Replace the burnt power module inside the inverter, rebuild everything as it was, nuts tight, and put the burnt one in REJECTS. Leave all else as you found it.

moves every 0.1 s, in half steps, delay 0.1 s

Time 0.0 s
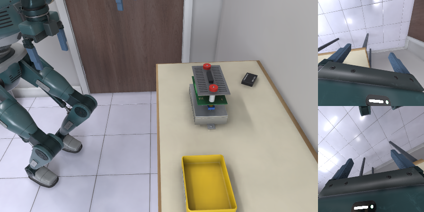C542 R414599419501600500536499593110e363555363 L467585493500600500535500594110e434542559

hold
B503499499
B509497495
B519495490
B528492485
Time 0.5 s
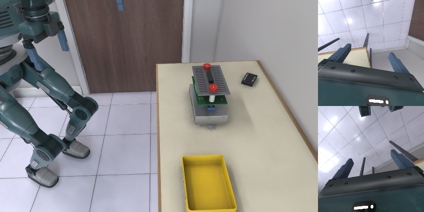C542 R416599416501600500537499593110e365555360 L470585489500600500536500593110e439542555

B537490480
B545487476
B552485472
B557483469
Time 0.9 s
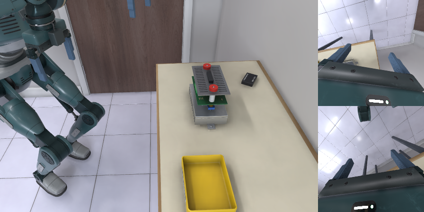C542 R426599398501600500543499590110e371555347 L485585468500600500543500590110e458542536

B562482467
B565480465
B566480464
B567480464
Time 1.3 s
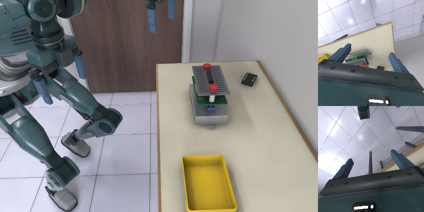C542 R439599371501600500552499585110e379555326 L505585434500600500552500585110e485542505

B566480465
B563480466
B559482467
B555484470
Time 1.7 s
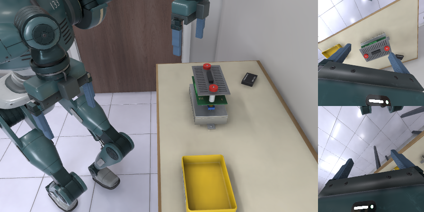C542 R449599343501600500561499579110e384555304 L521585399500600501560500580110e508542472

B550486473
B542488478
B534490482
B526492486
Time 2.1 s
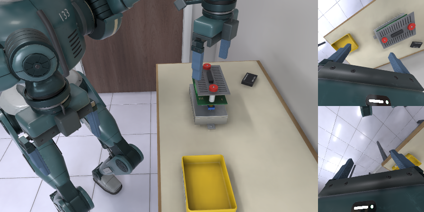C542 R454599324501600500566499575110e387555289 L530585374500600501566500575110e523542448

B517495491
hold
hold
hold
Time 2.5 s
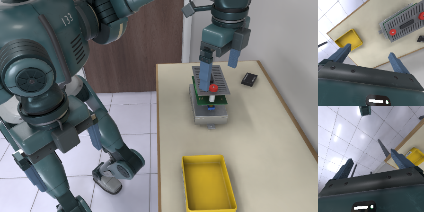C542 R455599319501600500567499574110e388555286 L532585368500600500567500574110e525542442

hold
hold
hold
L501498506500522500460
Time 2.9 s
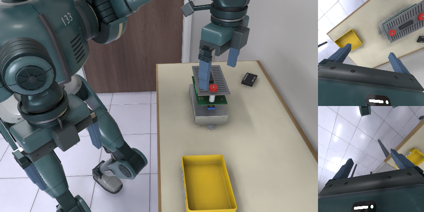C542 R455599319501600500567499574110e388555286 L532585369500600500567500574110e525542442

L501496514500548500460
L502500523498570499460
L503506525498586499460e505514525
L501512527500594500460e505514525
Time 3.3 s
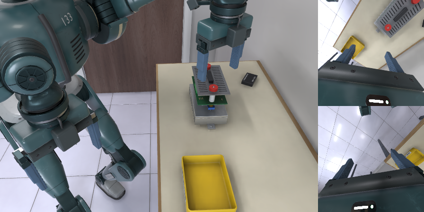C542 R455599319501600500567499574110e388555286 L532586373500600500594500535078e527545446

L501512527501594498460e505516525
L503514528501592498467e507520523
L501516527500594500500e505520525
L503518525500594500500e504520524
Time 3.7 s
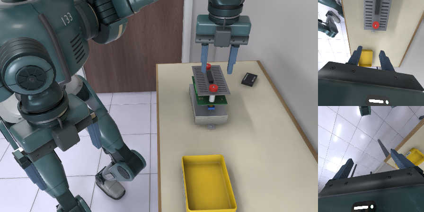C542 R455599319501600500567499574110e388555286 L532589378500600500595500467042e528549452

L504518527500594500500e503520525
L501518527501594498500
L501518527501594498500
L504520527500594500500
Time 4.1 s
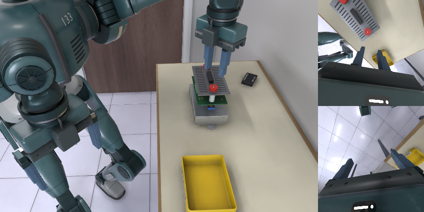C542 R455599319501600500567499574110e388555286 L533592384501600500552499414036e528554457

L503522525502594501500e500518526
L501524527501594498500e499516527
L501526527501592498500e497516529
L502526523500576500500
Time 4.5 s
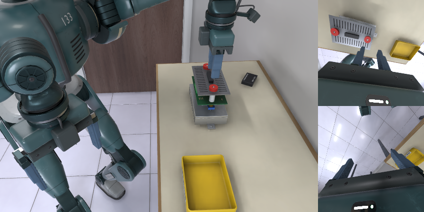C542 R455599319501600500567499574110e388555286 L533598390501600500486500401036e528558463

L501524514500554500500
L501514508500528500500
L500504503500510500500
L500500500
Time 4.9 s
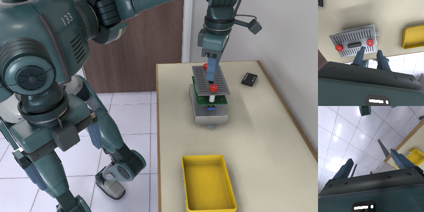C542 R455599319501600500567499574110e388555286 L534601392500600500461500408036e528560466

hold
L500506500
L509530502
L517556504
L514558501
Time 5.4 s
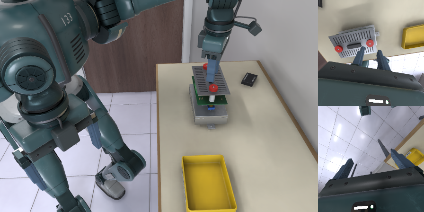C542 R455599319501600500567499574110e388555286 L534603392500600500461500408036e528561466

L506544499
L500526500
L500516500
L500508500
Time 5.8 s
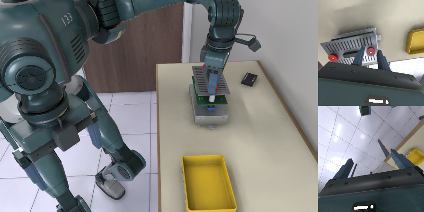C542 R455599319501600500567499574110e388555286 L536613392500600500461500408036e528565467

hold
hold
L500500500500500500464
hold
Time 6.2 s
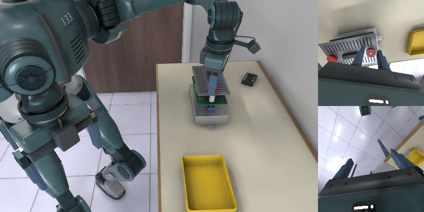C542 R455599319501600500567499574110e388555286 L536614392500600500461500408032e528565467

hold
hold
L500500500500492500500
L500498500500456500500e499492502
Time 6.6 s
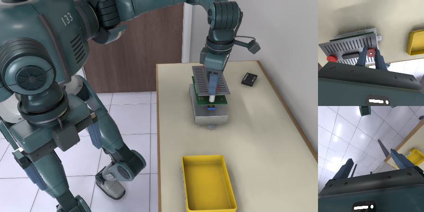C542 R455599319501600500567499574110e388555286 L536614392500600500463500407023e528565467

L500498500499416502500
L500498500499394502500
L498498499500390500500
L498498499500390500500e500496500
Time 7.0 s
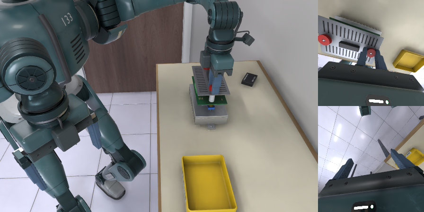C542 R455599319501600500567499574110e388555286 L536614392501600500531500405023e528564467

L498498499499392502500
L498498499499392502500e499492502
L498498499499392502500
L498498499499392502500
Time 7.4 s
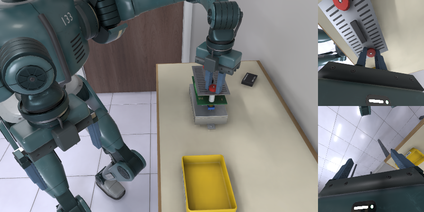C542 R455599319501600500567499574110e388555286 L536614392500600500589500455023e528563467

L498498499499392502500
L498498499499392502500e499494502
L500498500499390502500
L500498500499392502500
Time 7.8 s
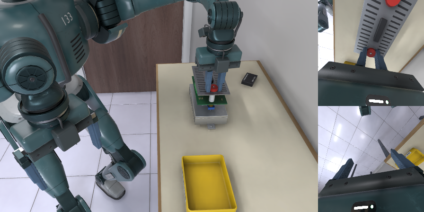C542 R455599319501600500567499574110e388555286 L536614392500600501595500532023e528562467

L500498500500392500500
L500498500498392499500e497492503
L500498500498392499500
L500498500499392502500
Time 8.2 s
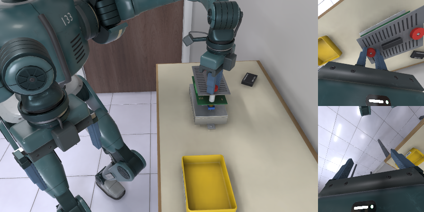C542 R455599319501600500567499574110e388555286 L536614392500600500544500590023e528562467

L500498500499392502500
L500498500500390500500e499492502
L500498500500392500500
L500498500500392500500
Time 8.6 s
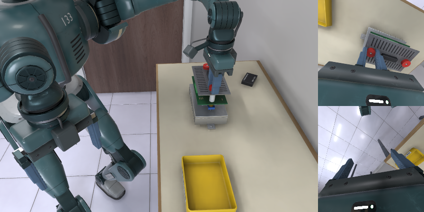C542 R455599319501600500567499574110e388555286 L536614392500600500467500594023e528561467

L500498500500392500500
L500498500500392500500e499494502
L500498500500400500500
L500498500500436500500
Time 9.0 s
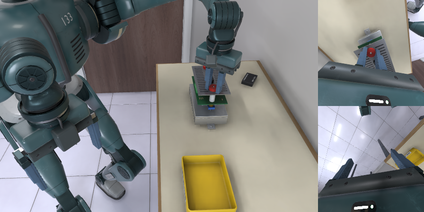C542 R455599319501600500567499574110e388555286 L536614392500600500411500545023e528560467

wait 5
L499498502
hold
hold
L499498502500542500510
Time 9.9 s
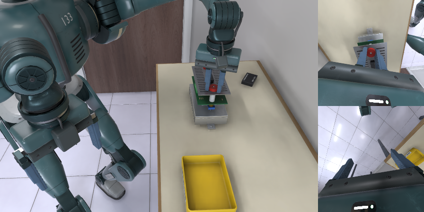C542 R455599319501600500567499574110e388555286 L536614392500600500406500535023e528560467

L499498502500586500509e499496502
L499498502500606500500
L500498500500608500500
L500500500500608500500
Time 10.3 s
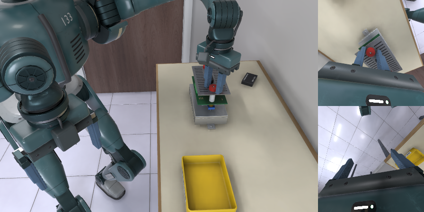C542 R455599319501600500567499574110e388555286 L536614392500600500450500587032e528560467

L500500500500608500500
L500500500500606500500e500500500
L500502500500606500500
L500500500500606500500
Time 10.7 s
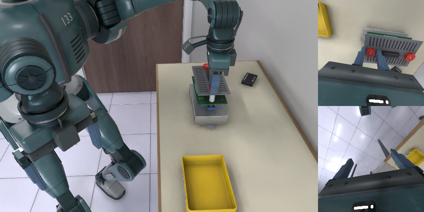C542 R455599319501600500567499574110e388555286 L536614392500600500527500596032e528561467

L500500500500606500500
L500500500500606500500e500500500
L500500500500606500500
L500500500500608500500
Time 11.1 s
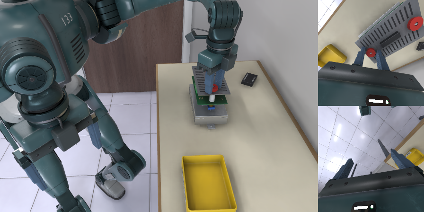C542 R455599319501600500567499574110e388555286 L536614392500600500587500550032e528562467

L500500500498608499500
L500500500501606498500e500498500
L500500500501606498500
L500500500500606500500
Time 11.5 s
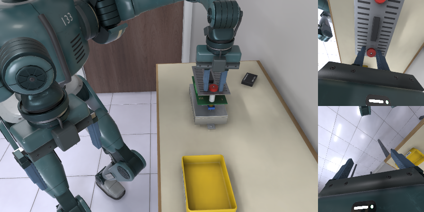C542 R455599319501600500567499574110e388555286 L536613392500600500596500474032e528563467

L500500500500608500500
L500500500500606500500e500500500
L500500500500606500500
L500498500498608499500
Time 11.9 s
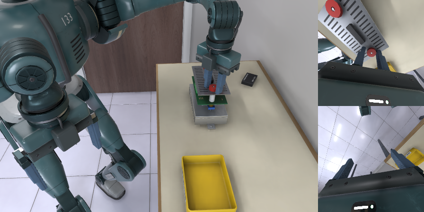C542 R455599319501600500567499574110e388555286 L536614392500600500549500413032e528564467

L500500500498606499500
L500500500500606500500e500498500
L500500500501608498500
L500500500501608498500
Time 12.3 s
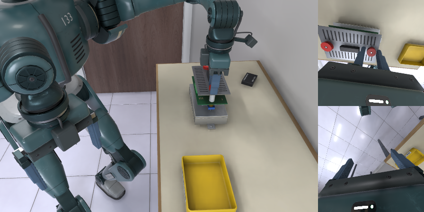C542 R455599319501600500567499574110e388555286 L536613392500600500473500404032e528564467

L500500500500608500500
L500500500500606500500e500500500
L500500500500598500500
L500500500500562500500
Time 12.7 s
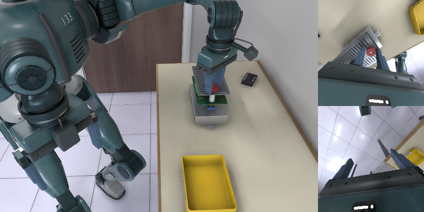C542 R455599319501600500567499574110e388555286 L536613392500600500414500449032e528565467

L500500500500524500500
hold
L500500500
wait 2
L500502500
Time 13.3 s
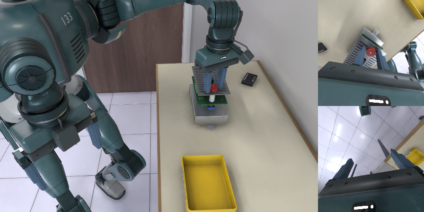C542 R455599319501600500567499574110e388555286 L536613392500600500409500459032e528565467

hold
hold
hold
L500500500500492500486
L502500501500478500500
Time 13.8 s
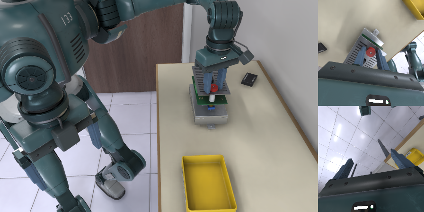C542 R455599319501600500567499574110e388555286 L536614392500600500409500458032e528565467

L502500501500442500500
L500500500500406500500e499494502
L500500500500390500500
L500500500500388500492
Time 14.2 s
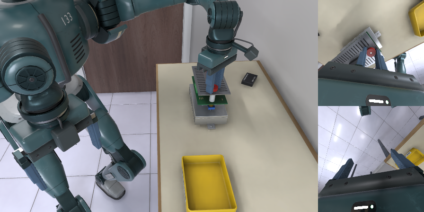C542 R455599319501600500567499574110e388555286 L536614392500600500441500420024e528564467

L500500500499386502500
L500500500499386502500e499494502
L500500500500386500500
L500500500500386500500
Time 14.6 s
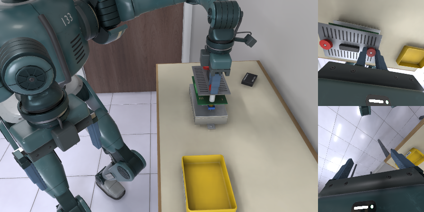C542 R455599319501600500567499574110e388555286 L536614392500600500520500402024e528564467

L502500501500388500500
L502500501500386500500e499492502
L502500501500388500500
L502500501500386500500
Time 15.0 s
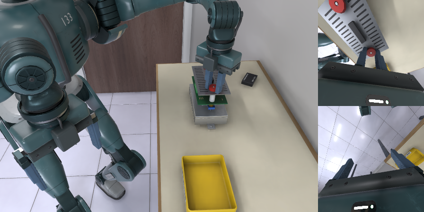C542 R455599319501600500567499574110e388555286 L536614392500600500586500448024e528563467

L499500502500386500500
L499500502500386500500e499494502
L499500502500386500500
L499500502500386500500
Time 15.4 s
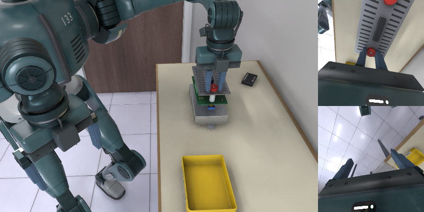C542 R455599319501600500567499574110e388555286 L536614392500600500596500529024e528562467

L499500502499386502500e499496502
L499500502499386502500
L499500502499386502500
L499500502499388502500e499496502
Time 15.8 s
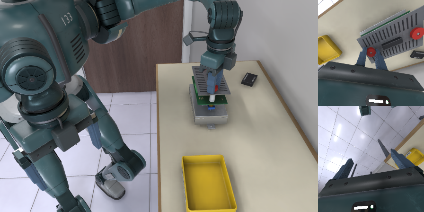C542 R455599319501600500567499574110e388555286 L536614392501600500543500590024e528562467

L499500502499388502500
L499500502499388502500
L499500502499386502500e497492503
L499500502500386500500
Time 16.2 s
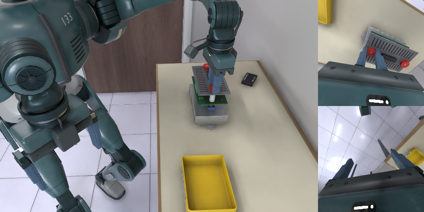C542 R455599319501600500567499574110e388555286 L536614392500600500462500593024e528561467

L499500502500386500500
L500500500500394500500
L500500500500434500500
L500500500500474500500
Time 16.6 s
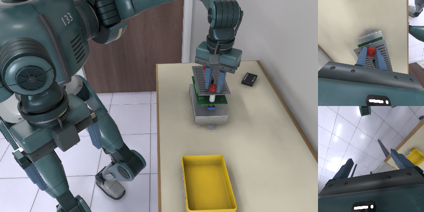C542 R455599319501600500567499574110e388555286 L536614392500600500408500540024e528560467

hold
hold
L500500500500544500510e500496497
L500500500500588500508
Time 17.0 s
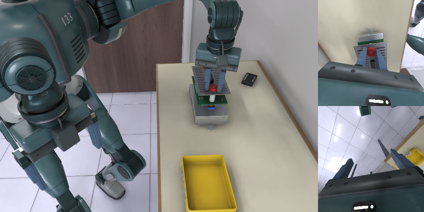C542 R455599319501600500567499574110e388555286 L536614392500600500407500538024e528560467

L500500500500606500500
L500500500500608500500
L500500500500606500500e500500500
L500500500500606500500
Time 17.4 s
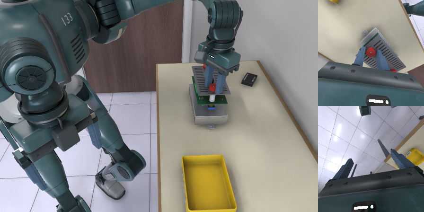C542 R455599319501600500567499574110e388555286 L536614392500600500460500592032e528561467

L500500500500608500500
L500500500500608500500
L500500500500608500500e500500500
L500500500500606500500
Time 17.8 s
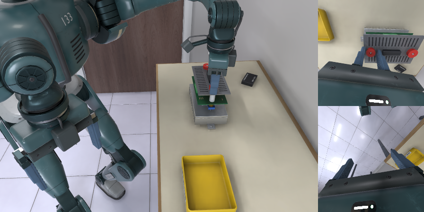C542 R455599319501600500567499574110e388555286 L536614392500600500528500596032e528562467

L498500499500606500500
L500500500500606500500
L500500500500606497500e500500500
L500500500500606497500
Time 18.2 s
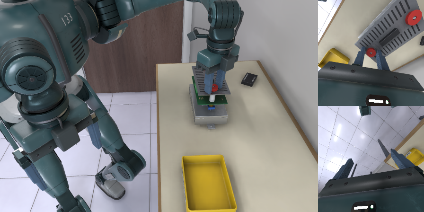C542 R455599319501600500567499574110e388555286 L536614392500600500592500540032e528563467

L500500500500608500500
L500502500502606501500e500500500
L500500500500606500500
L500498500498608499500
